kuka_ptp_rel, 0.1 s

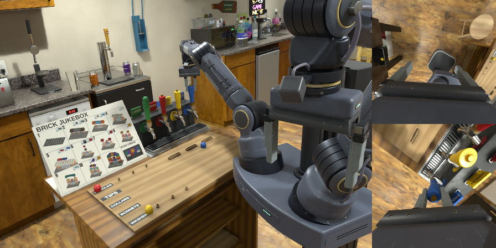R joints 72 35 -42 41 28 90 -164, 70 -778 240, 0 0 -100, 90 -43 0, 32. L joints -18 -5 -21 79 -22 104 17, 331 369 429, 0 0 -100, 42 -91 0, 110. Torso joints 514. Base. Camera 631 677 674, -31 -87 -38, -93 36 -8

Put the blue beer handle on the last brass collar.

R: PTP_REL {A1 -0.04, A2 -0.06, A3 0.01, A4 0.39, A5 -0.05, A6 -0.29, A7 -0.14}
R: GRIP(21.4)
